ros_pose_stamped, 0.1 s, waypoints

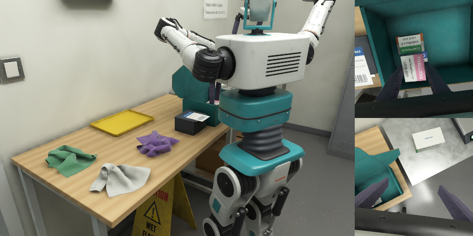R 448 -301 400, 34 -6 -94, -17 -99 0, 128. L 351 -41 106, -1 1 -100, 43 -90 -1, 54. Base. Camera -642 752 536, 80 -46 -38, -50 -87 -1
right_pose: {position: {x: 0.4479, y: -0.3011, z: 0.3999}, orientation: {x: 0.981, y: -0.082, z: 0.175, w: 0.016}}
right_gripper: {position: 0.1280}
left_pose: {position: {x: 0.3510, y: -0.0415, z: 0.1057}, orientation: {x: -0.975, y: -0.220, z: 0.002, w: 0.005}}
left_gripper: {position: 0.0544}
base: {forward: 0.0000, left: 0.0000, turn_left: 0.000}

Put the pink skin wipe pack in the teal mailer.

right_pose: {position: {x: 0.4483, y: -0.3001, z: 0.3996}, orientation: {x: 0.981, y: -0.081, z: 0.173, w: 0.014}}
left_pose: {position: {x: 0.3510, y: -0.0414, z: 0.0687}, orientation: {x: -0.977, y: -0.211, z: -0.002, w: 0.001}}
left_gripper: {position: 0.0524}
base: {forward: -0.0001, left: 0.0000, turn_left: 0.000}
